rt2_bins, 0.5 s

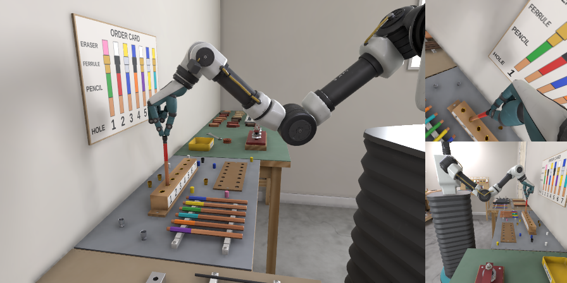R 593 -327 1090, 0 0 -100, 99 -13 0, 0, tips 15 40 125, 16 53 126, 6 43 74, -10 40 66, -21 39 59. Base. Camera 612 414 1254, -20 -95 -26, -98 21 -1

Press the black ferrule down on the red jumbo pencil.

0 125 128 105 128 128 128 255 129 133 126 129 122 125 129 128 124 128 128 124 129 128 125 128 128 128
